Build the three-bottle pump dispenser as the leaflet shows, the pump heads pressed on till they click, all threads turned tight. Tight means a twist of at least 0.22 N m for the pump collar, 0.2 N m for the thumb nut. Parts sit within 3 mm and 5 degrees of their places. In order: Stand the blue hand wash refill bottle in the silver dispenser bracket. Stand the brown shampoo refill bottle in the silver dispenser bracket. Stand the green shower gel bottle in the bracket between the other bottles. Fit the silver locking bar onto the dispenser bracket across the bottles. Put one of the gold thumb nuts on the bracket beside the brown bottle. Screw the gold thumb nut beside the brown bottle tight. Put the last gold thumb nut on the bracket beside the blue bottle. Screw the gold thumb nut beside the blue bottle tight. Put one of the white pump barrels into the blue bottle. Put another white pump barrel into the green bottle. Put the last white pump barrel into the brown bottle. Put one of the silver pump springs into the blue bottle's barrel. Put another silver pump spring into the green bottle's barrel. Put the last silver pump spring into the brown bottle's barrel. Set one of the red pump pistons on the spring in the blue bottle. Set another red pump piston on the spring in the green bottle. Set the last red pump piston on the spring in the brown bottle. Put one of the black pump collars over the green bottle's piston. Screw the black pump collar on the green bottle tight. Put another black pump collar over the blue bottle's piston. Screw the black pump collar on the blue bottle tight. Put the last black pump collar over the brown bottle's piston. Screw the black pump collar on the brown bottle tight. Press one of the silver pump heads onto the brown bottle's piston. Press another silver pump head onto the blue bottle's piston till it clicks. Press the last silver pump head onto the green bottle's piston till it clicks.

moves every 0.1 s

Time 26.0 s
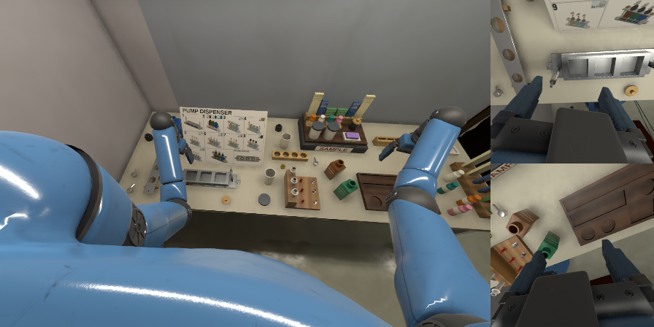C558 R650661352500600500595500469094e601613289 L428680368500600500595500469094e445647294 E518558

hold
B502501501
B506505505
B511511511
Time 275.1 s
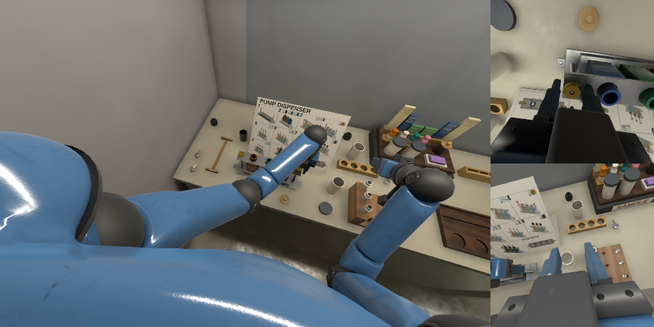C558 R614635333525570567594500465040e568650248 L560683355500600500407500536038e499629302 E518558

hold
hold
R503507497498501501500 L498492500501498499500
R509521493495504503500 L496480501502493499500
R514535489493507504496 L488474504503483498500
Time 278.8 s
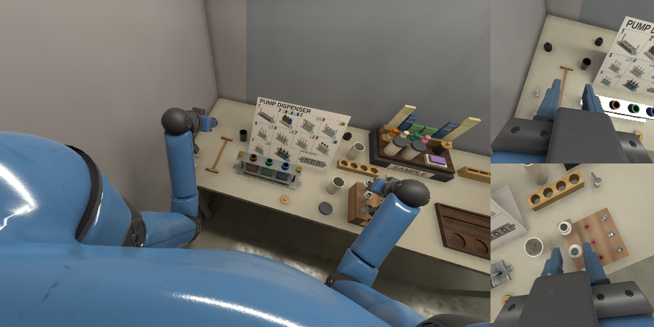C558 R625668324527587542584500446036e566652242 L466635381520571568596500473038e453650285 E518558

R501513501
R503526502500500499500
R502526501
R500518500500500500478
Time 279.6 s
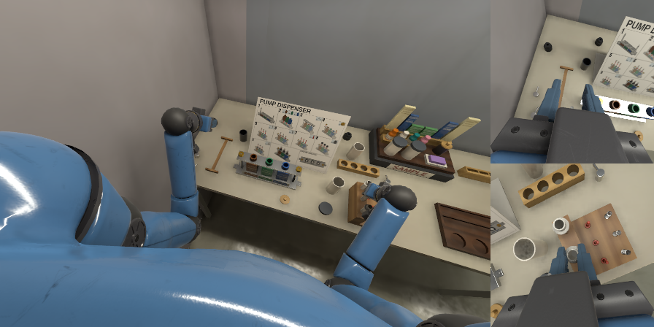C558 R626679325527587542584500446019e564652240 L466635381520571568596500473038e453650285 E518558

hold
hold
R501501500500500500494
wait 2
R500488500
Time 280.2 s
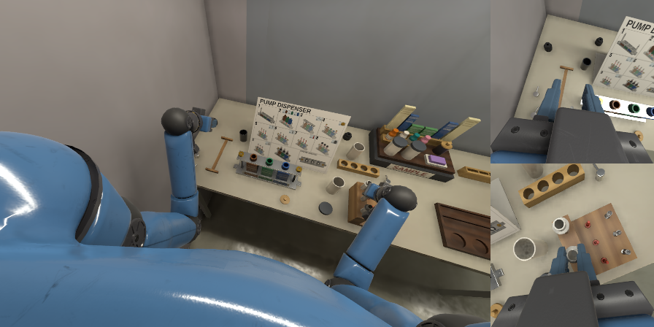C558 R626678325527587542584500446019e564652240 L466635381520571568596500473038e453650285 E518558

R500474500
R500465500
R499464500
R495463503500499500500
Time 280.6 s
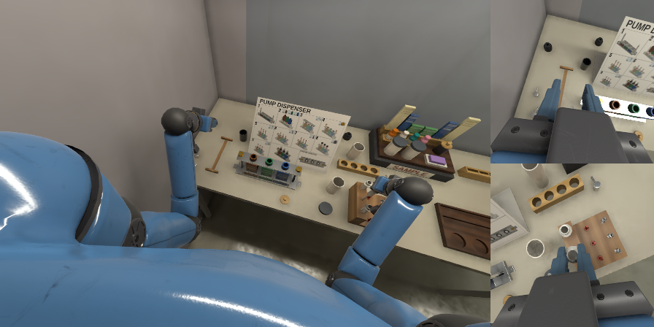C558 R626663325527586542584500446019e566651244 L466635381520571568596500473038e453650285 E518558

R487465506499497500500
R472473512499494501500
R459481519499492501500
R452486521499491501500
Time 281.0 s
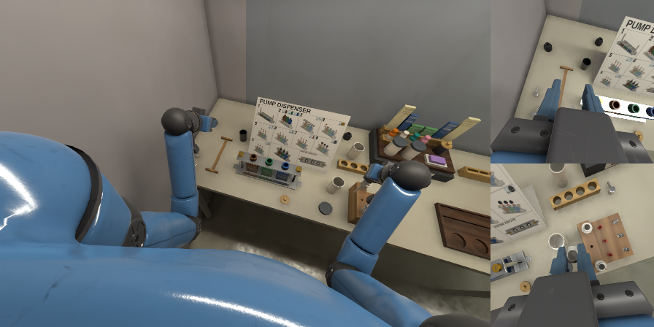C558 R612652331523587543589500454019e568650250 L465635381519571568596500473038e453650285 E518558

R451487521500491501500
R451489522500491501500
R451491522500491501500
R451491521500491501500
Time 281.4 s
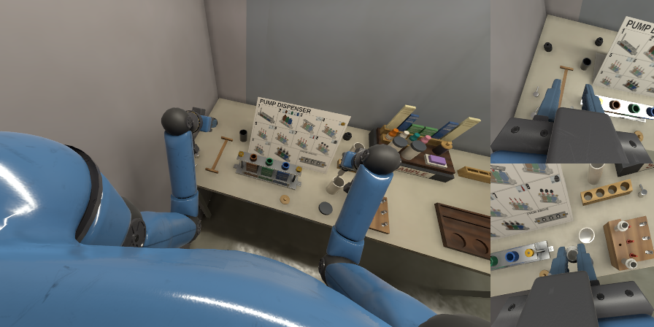C558 R590648341516588545594500466019e564649255 L466635381520571568596500473038e453650285 E518558

R451490522500491501500
R451491522500490501500
R451491522501490500500
R451492521501491500500
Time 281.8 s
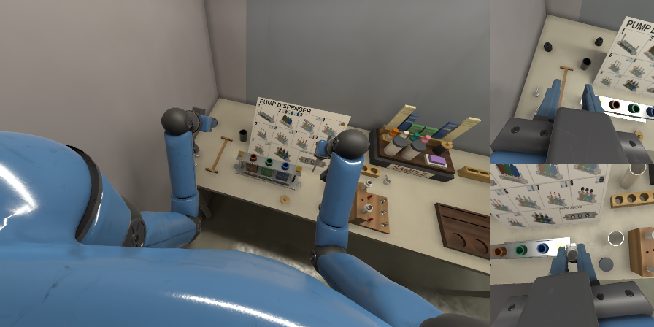C558 R571644349510588547598500479019e559647263 L466635381519571568596500473038e453650285 E518558

R451493521501491501500
R453496521501491501500
R457500519501492500500
R469506513501494500500
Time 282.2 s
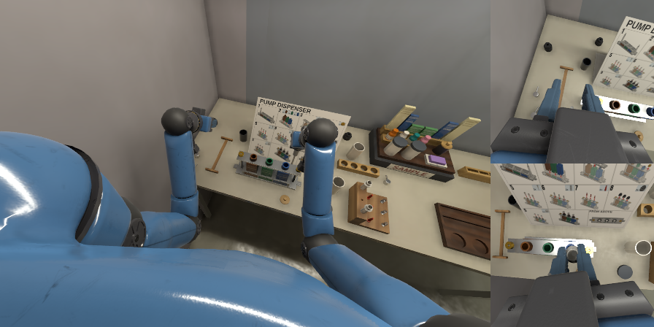C558 R548643359503587549600500492019e552644269 L466635381520571568596500473038e453650285 E518558

R482509507501496501500
R493506503501498501500
R499502500
hold
